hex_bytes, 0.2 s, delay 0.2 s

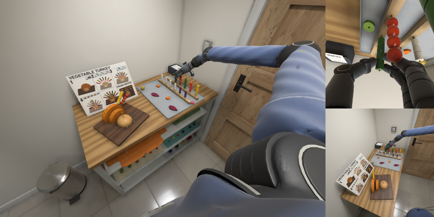R 129 542 1014, -54 69 48, -63 4 -77, 12, tips 0 -18 176, 15 16 178, -15 17 178. Base. Camera 662, 0 69 72, 100 0 0

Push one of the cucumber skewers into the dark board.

7ED8087EF800800800FFF800800800800800800800800800800800800
